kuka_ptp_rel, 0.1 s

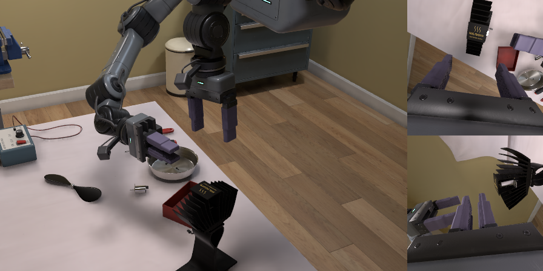R joints 47 8 -77 66 -35 44 -58, 403 210 1034, -32 95 2, -6 0 -100, 16. L joints -47 138 39 137 -62 10 11, 334 269 1106, -4 12 -99, 32 -94 -13, 80. Torso joints 698. Base. Camera 777 1084 1623, -40 -77 -50, -89 45 2

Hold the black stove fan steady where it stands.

R: PTP_REL {A1 0.06, A2 0.00, A3 -0.16, A4 -0.17, A5 0.11, A6 0.19, A7 0.00}
L: PTP_REL {A1 -0.01, A2 0.00, A3 0.06, A4 0.02, A5 -0.02, A6 0.02, A7 0.04}
SET_torso({t1 -9.4})
